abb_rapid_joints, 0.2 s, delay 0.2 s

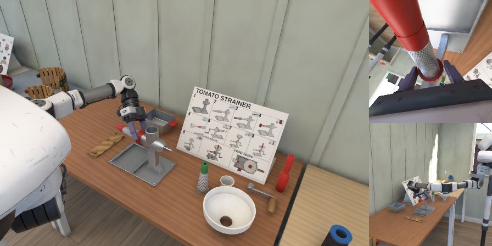R joints -59 90 95 71 45 101 -113, 729 117 152, -37 -61 -69, 88 -1 -47, 65. Torso joints 660. Base. Camera 78 -457 814, 71 41 -57, 52 -85 4
MoveAbsJ [-59.3,89.6,94.7,70.9,45.2,100.8,-113.4], vmax, fine, tool0;
g_MoveTo 65.1;
Set_torso [660.5];
Set_base [0.0,0.0,0.0];

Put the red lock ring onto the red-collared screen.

MoveAbsJ [-63.1,89.5,93.4,76.7,47.7,95.1,-111.1], vmax, fine, tool0;
g_MoveTo 55.1;
Set_base [0.0,-0.1,0.0];
